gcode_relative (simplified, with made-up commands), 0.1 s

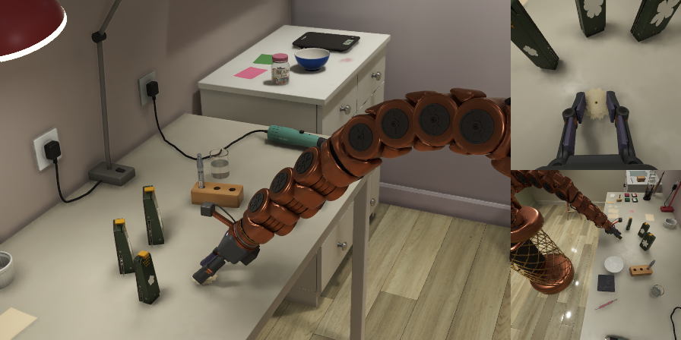R 802 175 760, 67 18 -72, 26 -97 0, 36. Camera 56 1158 1628, 47 -75 -46, -86 -51 -4

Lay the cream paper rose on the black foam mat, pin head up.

G91 G1 X0.0 Y0.1 Z5.0 A0.5 B-0.1 C0.4 S35.2
